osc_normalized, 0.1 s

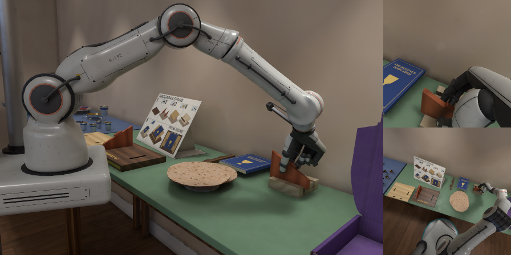R 800 15 85, -13 31 -94, 93 37 0, 29, tips 21 42 176, 33 93 178, 9 92 178, -14 57 94, -30 56 85. Base. Camera 148 -792 419, 33 92 -20, 94 -33 4

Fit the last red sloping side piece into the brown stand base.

[0.000, 0.000, 0.000, 0.000, 0.000, 0.000, 0.56, 0.000, 0.000, 0.000, 0.000, 0.000, 0.000, 0.000, 0.000, 0.000, 0.000, 0.000, 0.000, 0.000, 0.000, 0.000, 0.000, 0.000, 0.000]
